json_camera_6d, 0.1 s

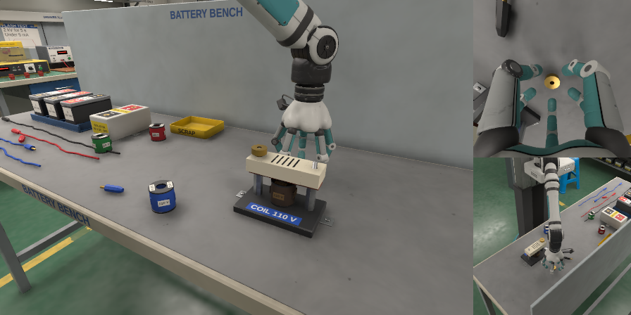R 151 13 619, 1 91 42, 86 21 -46, 61, tips 0 -39 147, 37 -12 146, 23 31 146, -23 31 147, -37 -12 147. Base. Camera 1128, -1 -91 -42
{"arm": {"position": [0.151, 0.013, 0.619], "rotation": [0.506, -0.366, 0.781, 0.863, 0.208, -0.461], "gripper": 0.061, "thumb": [0.000, -0.039, 0.147], "index": [0.037, -0.012, 0.146], "middle": [0.023, 0.031, 0.146], "ring": [-0.023, 0.031, 0.147], "little": [-0.037, -0.012, 0.147]}, "base": [0.000, 0.000, 0.000]}

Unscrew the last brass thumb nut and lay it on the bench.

{"arm": {"position": [0.149, -0.003, 0.610], "rotation": [0.586, -0.343, 0.734, 0.810, 0.243, -0.533], "gripper": 0.063, "thumb": [0.000, -0.039, 0.147], "index": [0.038, -0.012, 0.146], "middle": [0.023, 0.032, 0.146], "ring": [-0.023, 0.032, 0.147], "little": [-0.038, -0.013, 0.147]}, "base": [0.000, 0.000, 0.000]}
